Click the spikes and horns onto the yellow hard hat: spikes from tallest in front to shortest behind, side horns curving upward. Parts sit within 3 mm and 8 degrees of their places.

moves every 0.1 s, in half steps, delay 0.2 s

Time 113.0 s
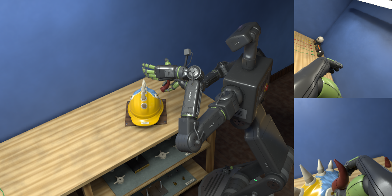C537 R500808675413549496482475595025t515526625i524565625m507567626r490543556l478542551e597803709 L489708591460515590592503540096t515512623i521394624m504394625r487393622l472396602e521753503

R488512499
R494504501
hold
hold
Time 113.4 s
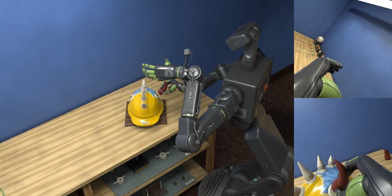C537 R496812674413548496484480597025t515526625i524565625m507567626r490543556l478542551e595805706 L489708591460515590592503540096t515512623i521394624m504394625r487393622l472396602e521753503

hold
R502500499499500498500
R501502497498500496500
R499502498498500496500
R495504498498500496500
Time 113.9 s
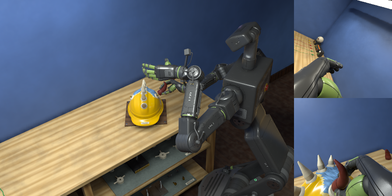C537 R496813674413549495484480597025t515526625i524565625m507567626r490543556l478542551e595805706 L489708591460515590592503540096t515512623i521394624m504394625r487393622l472396602e521753503

R493506499
R494506501
R496504500
hold
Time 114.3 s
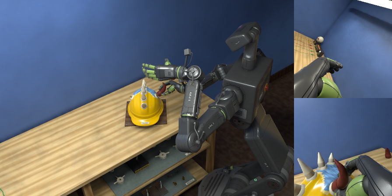C537 R494814674414551495483482597025t515526625i524565625m507567626r490543556l478542551e593805705 L489708591460515590592503540096t515512623i521394624m504394625r487393622l472396602e521753503

hold
R503498501
hold
hold
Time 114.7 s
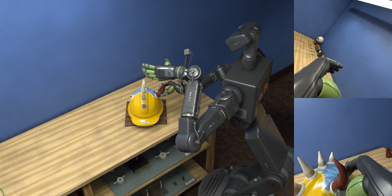C537 R494815674414551495483482597025t515526625i524565625m507567626r490543556l478542551e593805704 L489708591460515590592503540096t515512623i521394624m504394625r487393622l472396602e521753503

R501500502500498500500t502522494i498490497m499489496r500500501
R498502501502498499500t504535487i497483494m499483493l501500501
R496504502504498500500t505539483i497481492m499480491l501500500
R494506501504496500500t505540482i497480492m499480491r499501500
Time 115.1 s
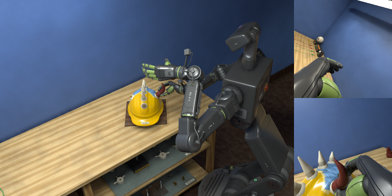C537 R493816674415552495482481597024t515526625i524564625m506566626r490542557l478542551e593805705 L489708591460515590592503540096t515512623i521394624m504394625r487393622l472396602e521753503

R495506503r499501499l500500499
R492508502502498499500
Rt504539483m500480491r500500499
hold
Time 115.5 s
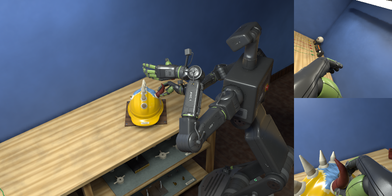C537 R493816674414551494481479596023t516527625i524564625m505566625r489543556l478542551e593805705 L490708591460515590592504540096t515512623i521394624m504394625r487393622l472396602e521753503

hold
R490510502
R487514501
R483518501
R477522502t504540482i497482494
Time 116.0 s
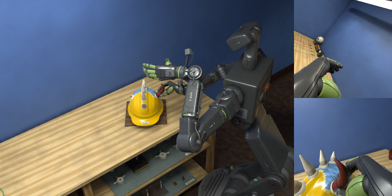C537 R492816674414551494481478596023t516527625i524564625m506566625r490543556l478542551e593805704 L490708591460515590592504540096t515512623i521394624m504394625r487393622l472396602e521753503

R475524503
R473524504
R473526504
Re489498494
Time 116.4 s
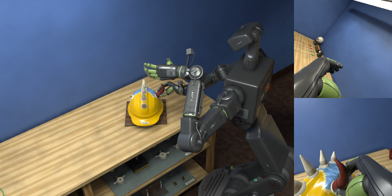C537 R492816674414550494481478596024t516526625i523564625m506566625r490543556l478542551e593805704 L492707591460515590592504540096t515512623i521394624m504394625r487393622l472396602e521753503

hold
hold
R490512502
R503500501
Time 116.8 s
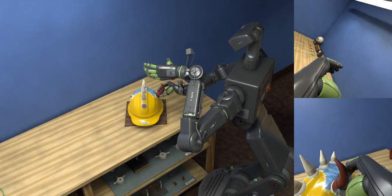C537 R492816674414550494481478596024t516526625i523563625m506565624r490543556l478542551e592805704 L491708591460515590592504540096t515512623i521394624m504394625r487393622l472396602e520754504

R507496501
R509494500
R509494500
hold
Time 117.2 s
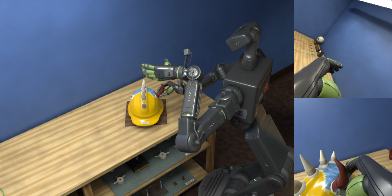C537 R492816674415552494480479596024t516526625i523564625m506566625r490543556l478542551e593805705 L489708591460515590592503540096t515512623i521394624m504394625r487393622l472396602e520753504

hold
hold
Rt502531488i498486495m500484493
Rt501511497i499495498m500494498
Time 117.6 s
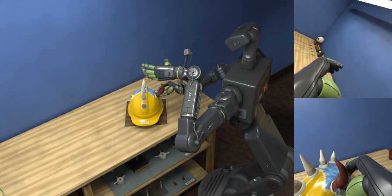C537 R493816674415552494480479596023t516527625i523564625m506566625r490543556l478542551e593805705 L489708591460515590591503540096t515512623i521394624m504394625r487393622l472396602e520753503

Rt500499500i500501500m500501500
Rt500497500i500503500m500503500
Rt500496500i500505500m500505500
Rt499487499i500515500m500514500r500498504l500499504
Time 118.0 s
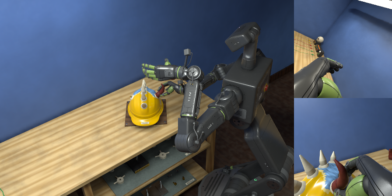C537 R493815674415552494480479596028t516524625i523566625m506568626r490543556l478542551e594805705 L489708591460515590592503540096t515512623i521394624m504394625r487393622l472396602e520753504

Rt499489499i500511500m500510499r500499503l500499503
Rt499493499m500506499r500498507l501498506
Rt500499500r500500504l500500503
Rt500502500r500500504l500500503
